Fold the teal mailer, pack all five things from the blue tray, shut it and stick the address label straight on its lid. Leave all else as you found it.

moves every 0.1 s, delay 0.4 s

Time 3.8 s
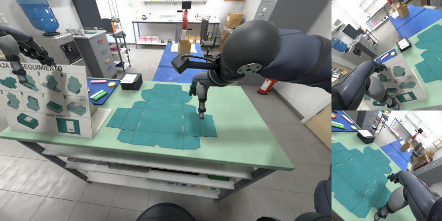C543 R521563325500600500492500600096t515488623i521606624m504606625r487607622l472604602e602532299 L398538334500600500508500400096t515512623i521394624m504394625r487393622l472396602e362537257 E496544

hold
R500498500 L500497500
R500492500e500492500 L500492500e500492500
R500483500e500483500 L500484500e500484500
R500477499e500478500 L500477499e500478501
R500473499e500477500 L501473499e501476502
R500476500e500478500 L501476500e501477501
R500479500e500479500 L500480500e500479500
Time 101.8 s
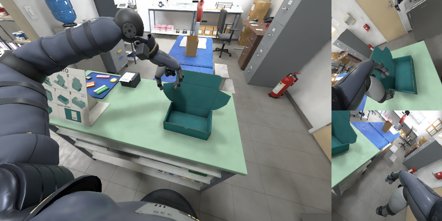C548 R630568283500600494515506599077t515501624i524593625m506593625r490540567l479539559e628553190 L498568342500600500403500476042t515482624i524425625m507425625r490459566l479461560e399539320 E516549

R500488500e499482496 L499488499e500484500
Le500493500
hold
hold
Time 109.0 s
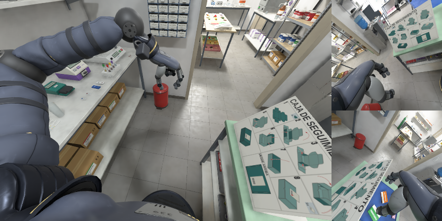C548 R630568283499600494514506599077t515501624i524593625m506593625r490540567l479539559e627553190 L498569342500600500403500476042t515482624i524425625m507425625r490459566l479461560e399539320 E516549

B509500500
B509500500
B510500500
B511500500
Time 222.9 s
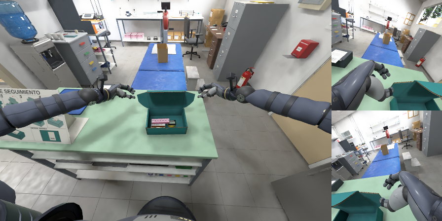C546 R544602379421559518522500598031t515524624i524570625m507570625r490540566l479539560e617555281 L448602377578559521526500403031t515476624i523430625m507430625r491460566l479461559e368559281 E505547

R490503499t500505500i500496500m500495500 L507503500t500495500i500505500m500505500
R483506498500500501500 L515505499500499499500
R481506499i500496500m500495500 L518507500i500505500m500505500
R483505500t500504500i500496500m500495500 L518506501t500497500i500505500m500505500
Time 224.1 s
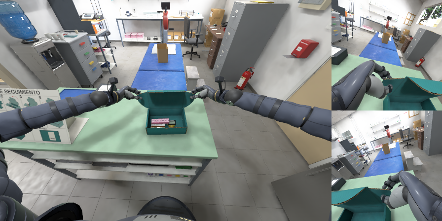C546 R533605379421558518522500598011t515533624i524561625m507558625r490540566l479539560e614561284 L458605377578558522527500404010t515467624i524442626m507443625r491460566l479461559e372565286 E505547

Rt500499500i500495500 Lt500496499i499502499m499503498
R499500499500501500500t500504498i499499499m499496498 L500500499t501490497i499504498m499505497r500500498l500500498
R499501496500505500500t500508497i499498498m499492497r500500498l500501498 L501501496499496500500t502486495i499505497m499507496r500500497
R499501493500509500500t501514496i499496498m499490497r500500497l501500497 L501501493499491500500t502487495l501500497
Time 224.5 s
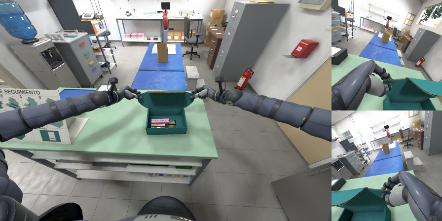C546 R533605379421558518522500598002t515537625i524555625m507554626r490540566l479539560e614561284 L458605377578558522527500404001t515464625i524448626m507447626r491460566l479461559e372565286 E505547

R499500491500511500500t501514495i499496498r500500497l501500497 L501500491500488501500i498506498m499509497r500500497
R498500491500512500500m499491496r500500497l501501497 L502500491500488501500t501488496m499509496r500500497l501499498
R497501491500513500500m499490495r500500497l501500497 L504501491500488500500l500500498
R495501490500513500500t502512496i499497499r500500497l500500498 L506501490500487499500r500500497l500500498
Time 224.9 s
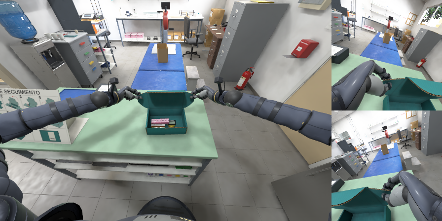C546 R533606378422558522527500596000t515538624i523552624m506553625r490540565l479539559e614564283 L458606376577558525531499405000t515462624i524449625m506447625r491460564l479461558e371566285 E505547

R493501489500514500500r500500497l500500498e493514502 L508501489500485499500
R491501489499516500500e490513506 L510501489500484500500t503487496r499499497l500499498
R488501489499517501500m499489495r500501497l500501498e485515510 L513501490500484500500
R485501490500517501500e481516514 L516501490500483500500
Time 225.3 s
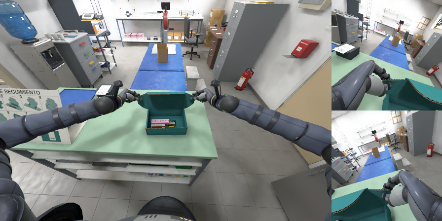C546 R533606374428559536545500590000t514539624i523552624m506554626r490540561l479539555e615574279 L458606373571559539548500412000t514462624i523450625m505447626r491460561l479460555e372570284 E505547

R483502491500517500500 L517501491499483499500t503489496i499507497r500499499l500499498
R483502492500517500500i499495498r499501499l500501499 L518502493499483500500e532515526
R482502494499517500500 L518502495500483500500e536513527
R482502496499516500500i499494498m500493497r499501499l500501499 L518502497500484500500t500487496m501505498r500498499
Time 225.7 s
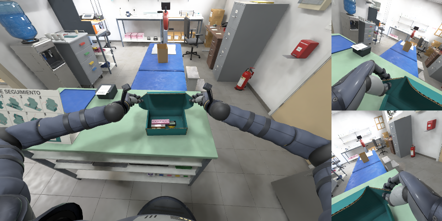C546 R531606371439559553566500575000t514540624i523553625m506554626r491540558l479540553e611580281 L460606369559559556569500427000t514461624i523449626m505447625r490460558l479459553e376576289 E505547

R483502497499513500500 L517501498499487500500
R485503498500510501500 L516502499500490500500e531516513
R489506496504505502500t499513495r500502499 L512505496504495498500e520522500
R492509492507501504500t498513495i499494497e496516492 L509509492508499496500e507525489
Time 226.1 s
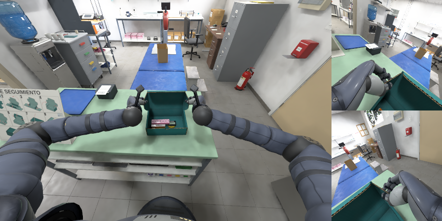C546 R525605368455558568583500555000t516539624i523554625m505551625r490541557l478541552e600587289 L466606367542558570586500448000t516462624i524447626m505450624r490459557l478458551e389582299 E505547

R494513488510498505500e501525482 L507512488511502495500t497487495e500526483
R495517486512498506500e503530476 L506516486512503495500e497528479
R496520485512498507500t497512496i499492498m500492496e503531472 L505519485513503494500e497529475
R496522485513497507500e502531469 L506522485513503494500e497528473
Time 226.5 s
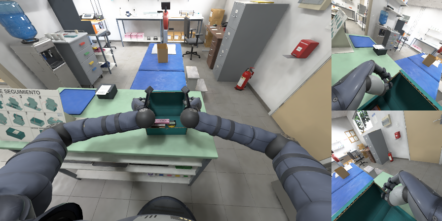C546 R522606366465554576591500542000t517538624i523555625m506552626r490543556l478542551e590591293 L469606365532554578592500462000t518462624i525446626m507448625r490457556l478458551e400590303 E505547

R496525486513497507500e500530467 L505524487513503494500e499526472
R496526489513497507500i498494498m499490495e498528468 L505526489513503494500e500526471
R496524491512498506500e495525469 L506524491512503494500e505532462
R495521492510498506500e489529463 L506521492511503495500e512540447
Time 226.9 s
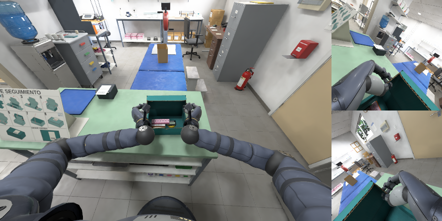C546 R523610360461535585591500542001t516539624i524555625m506554626r490543556l478542551e591603284 L469610359536535587593500462001t517462624i525446626m507447626r490457556l478458551e399601295 E505547

R494517494509497506500e478536451 L505517493510503495500e521543435
R498517495507497504500e471537444 L501517494507502497500t501488495m498510495e526538433
R500514496504498501500e480522462 L499514496503501500500e518521455
R499508499t503512496i499494498m499488494e493507486 Lt502488496i497511496e506506483
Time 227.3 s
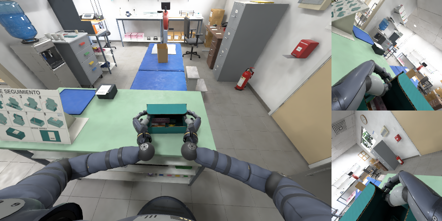C546 R523618355458513590591500542001t514538624i523555625m506555627r490543556l478542551e591615269 L470618354538513591592499461001t514462624i525446626m508446626r490457556l478458551e399614280 E505547

hold
R497503501
Rt502509497i499496499m499491496
Rt501503499i500499499m500497498 Lt503486495i497508496m499507496
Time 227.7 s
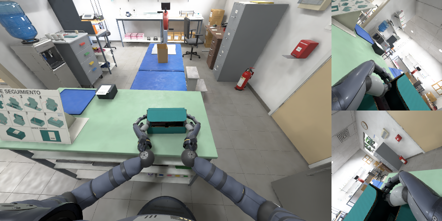C546 R523623353457502590590500543001t512539624i523554625m506555627r490543556l478542551e582628250 L469623352539503592592500461000t513463624i524448626m507447626r490457556l478458551e408629256 E505547

Rt500499500i500501500m500501500
Rt500498500i500502500m500502500
Rt500497500i500503500m500503500
Rt500496500i500504500m500504500
Rt501488500i500512500m499514499r500498504l500498504
Rt501481500i500520499m499521497r500499503l500499503
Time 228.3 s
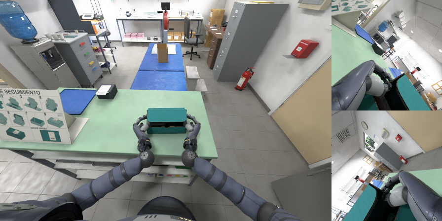C546 R523623353457502590590500543003t513537624i524555625m507556627r490543556l478542551e581628249 L469623352539503592592500461000t514463624i524448625m506447626r490457556l478458551e408629255 E505547

Rt501481500i499522499m499520498r500498506l501498505
Rt501488500i500513500m500511500l501500503
Ri500504501m500503501r500500504l500500503 Lt504486496i497509497
Rr500500502l500500502
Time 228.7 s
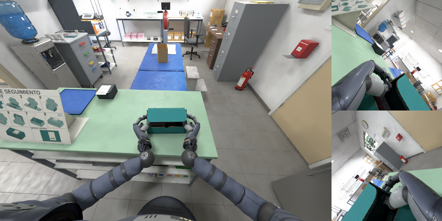C546 R523624353456503590590500544021t514529624i524564625m506566626r490542558l478540553e581628249 L469623352539503592592500461000t514463624i524448625m506447625r490457556l478458551e408629255 E505547

Rr500500502
Rr500500502l501500501
Rr500500502l501500502
hold
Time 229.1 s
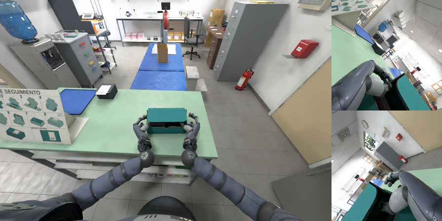C546 R522624353456503590590500544052t515514624i524581625m506581625r490541563l478540557e581628249 L469623352539503592592500461000t514463624i524448625m506447625r490457556l478458551e408629255 E505547

Rr500499501l500499502
R501500499
R502500496499500500500e498503491
R502499490497498499500e499504482
R503498482495496497500e505503476
R511497477491493495500l500500499e519496474
R518496477488490493500
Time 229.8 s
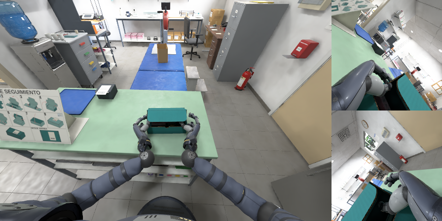C546 R523624352456503590590500544052t515513624i524580626m506581626r490540566l479539560e582628249 L469623352539503592592500461000t514463624i523448626m506447625r490457556l478458551e408629255 E505547

R523492481485488490500
R524489487483488487500
R518484492482487484500
R510479496483485483500e539459531
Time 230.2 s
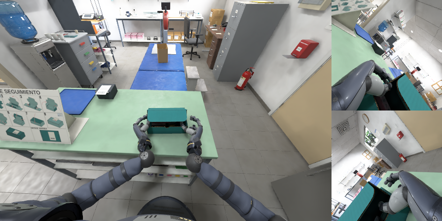C546 R525623345451513586587501549052t515513624i524580626m506581626r490540566l478539560e585629240 L469623352539503592592500461000t515463624i523448626m506448625r490457556l478458551e409629255 E505547

R499473501484482482500
R491470505485481482500
R486468506486481482500
R485469506487481481500
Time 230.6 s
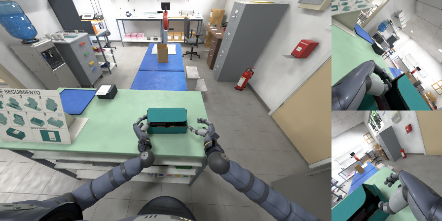C546 R534619338442543569576499564052t515513624i524580626m506581626r490540566l478539559e605616241 L469623352539503592592500461000t515463624i523448626m506447625r490457556l478458551e408629255 E505547

R480475507489481481500
R475482509492482481500
R469490511497484480500
R465496513500485480500e468485543
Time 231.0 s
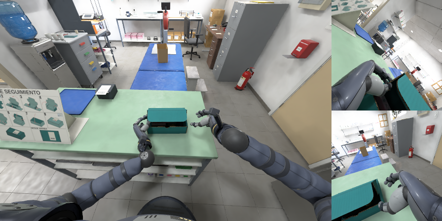C546 R531608338443571541556497583052t515513624i524580626m506581626r490540566l478539559e612601261 L469623352539503592592500461000t515463624i523448626m506447625r490457556l478458551e408629255 E505547

R463500513501485481500e466484538
R463502513502485481500e466486533
R465504512502486483500e465487528
R469506511502489485500e469489522
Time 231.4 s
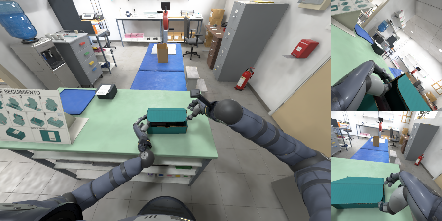C546 R521600341459589518531494595052t515513624i524580626m506581626r490540566l478539559e603592283 L469623352539503592592500461000t515463624i523448626m506447625r490457556l478458551e408629255 E505547

R478511509502493491500
R488516506501497497500
R494517504
R496515504500500500500
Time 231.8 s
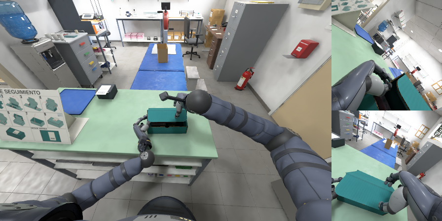C546 R506601347483598514506487599052t515513624i524580626m506581626r490540566l478539559e588585298 L469623352539503592592500461000t515463624i523448626m506448625r490457556l478458551e408629255 E505547

R497510503
Rt501500500
R500501500
hold
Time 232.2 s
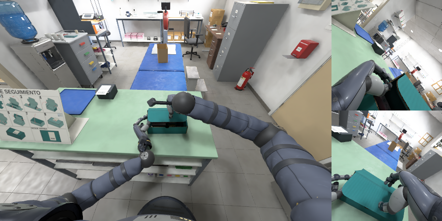C546 R500607350491599514498486599052t515513624i524580626m506581626r490540566l478539559e581586300 L469623352539503592592500461000t515463624i523448626m506448625r490457556l478458551e408629255 E505547

hold
hold
hold
R501500501
Rt501501500 Lt503485495m500506498
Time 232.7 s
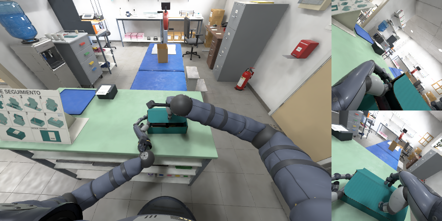C546 R499610350491599514498486599053t515513624i524580626m506581626r490540566l478539559e580587300 L469624352539503592592500461000t515463624i523448626m506448625r490457556l478458551e408629255 E505547

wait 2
R501501501 Lt501492497i499505498m500503498
R502501502 Lt499500500i500501500m499500500
R502501502501500500500 Lt500502500i500498500m499498500
R502501502 Lt500503500i500497500m500497500
R502501502501500500500 L499500499t500503500i500496500m500496500
L498500496t500507500i501490500m500491500r500501502l500501501
L500498491498502501500t500514500i500483500m500484500r500503503l500502505
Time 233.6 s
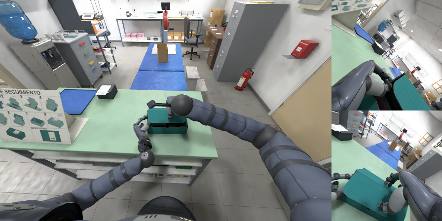C546 R499610351491599514498486599053t516513624i524580626m506581626r490540566l478539559e581587300 L469624352539503592592500461002t515464624i524448626m507447626r490457556l478458551e408629255 E505547

R500500501 L500497486494505503500t500515500i499483500m500483500r500502506l500501504
Rt499502501 L492497480490508505500t500509500r500501504l501502504
L484496477487510507500l501501504
Rt498502500 L478493480484511510500r500500502l501500504
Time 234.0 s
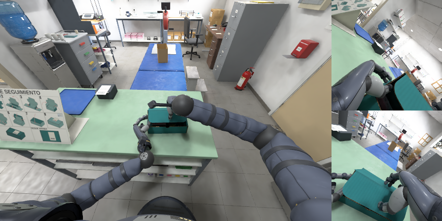C546 R500610351491598515498484599053t516513624i524580626m506581626r490540566l478539559e581587300 L469624351540504592592500460011t515468625i524442626m506442626r490458556l478459551e408629254 E505547

R500501500 L475489487483512512500r500500502e451464507
L475489499483515514500r500500502e449453518
L477489512484518515500r500500502l500500501e452443523
L479490526486522514500r500500502
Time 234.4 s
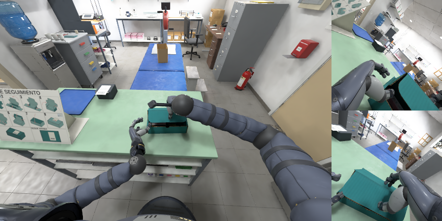C546 R500610351491598515498484599053t516513625i524580626m506581626r490540566l478539559e581587300 L466623342549519585587500450041t515482625i523426626m506425626r490460562l479461557e397624250 E505547

L481491537488524513500
L483492543490525512500
L488494547492525511500
L500500551495526509500
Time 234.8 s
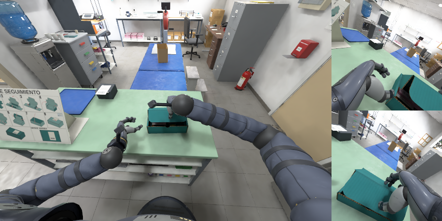C546 R500610351491598515498484599052t515514625i524580626m506581626r490540566l478539559e581587300 L456620341558550564573502432042t515482625i523425626m506425626r490460564l479461559e376604256 E505547

Rt499501499 L513505554497526506500
L520508553499524504500
L523510550500522503500e531498549
Rt499501500 L527513547500521503500
